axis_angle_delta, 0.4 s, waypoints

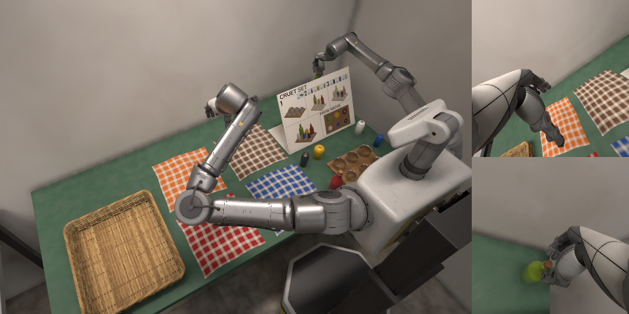R 857 -393 148, -3 1 -100, 93 -36 -3, 35, tips 14 26 134, 25 77 135, 6 77 135, -11 77 131. L 597 314 347, 0 0 -100, -100 0 0, 104, tips 9 10 133, 25 -112 135, 7 -113 135, -11 -113 131. Base. Camera -153 665 1165, 55 -30 -78, -49 -87 -1

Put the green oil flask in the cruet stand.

right position: 0.0 0.1 -1.4; rotation: 0.51 -0.44 -0.74 0.7; gripper: 3.5; thumb: -0.1 -0.1 0.0; index: 0.0 -0.1 0.0; middle: 0.0 -0.1 0.0; ring: 0.0 0.1 0.0
left position: 0.0 0.0 0.0; rotation: 0.15 -0.99 -0.04 0.1
base: 0.0 0.0 0.0
